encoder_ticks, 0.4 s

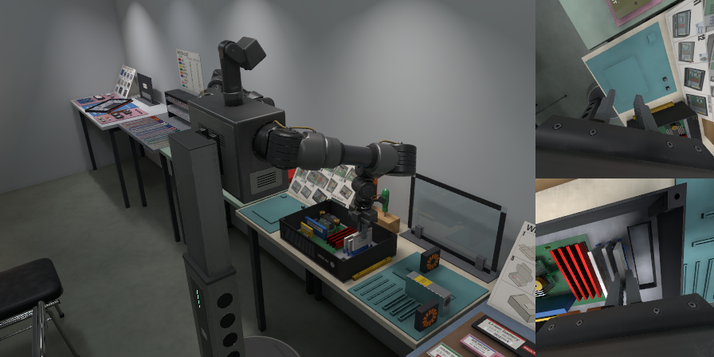R joints 76 23 -113 96 -63 -15 -19, 462 -175 96, 0 0 -100, 3 -100 0, 6. L joints 101 59 -123 130 -68 -11 -150, 372 373 232, 0 0 -100, 80 -61 0, 33. Torso joints 879. Base. Camera -600 -1277 1054, 46 78 -42, 84 -53 -7
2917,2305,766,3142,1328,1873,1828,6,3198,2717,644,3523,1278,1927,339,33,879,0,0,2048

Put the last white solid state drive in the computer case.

2909,2304,765,3131,1334,1872,1823,0,3198,2717,644,3523,1278,1927,340,34,879,0,0,2048
